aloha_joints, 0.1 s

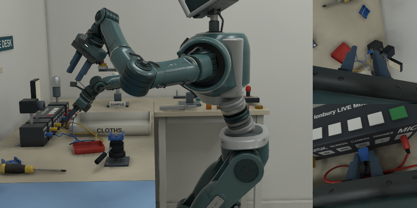R joints 68 31 -76 70 -132 47 35, 696 -182 41, 67 14 -73, 20 -98 1, 20. L joints 82 64 -50 121 -103 99 -62, 463 287 300, 56 -1 -83, 77 -36 53, 36. Torso joints 347. Base. Camera -89 1674 466, 19 -96 -18, -98 -19 -2
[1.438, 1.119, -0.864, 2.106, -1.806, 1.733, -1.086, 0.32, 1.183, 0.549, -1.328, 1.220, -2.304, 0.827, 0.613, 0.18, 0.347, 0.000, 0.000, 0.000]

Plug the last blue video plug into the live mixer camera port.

[1.437, 1.117, -0.865, 2.103, -1.808, 1.731, -1.088, 0.32, 1.195, 0.516, -1.326, 1.159, -2.283, 0.815, 0.579, 0.00, 0.347, 0.000, 0.000, 0.000]
